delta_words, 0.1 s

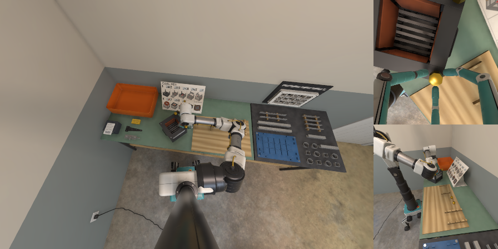R -10 1021 411, 0 100 0, 93 0 37, 36, tips 0 -24 199, 21 12 200, -22 12 200. Base. Camera 1974, 0 92 39, 100 0 0

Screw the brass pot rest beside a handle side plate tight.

R right 0 ccw 34 open 1t500499501i500500500m500500500 B500500500
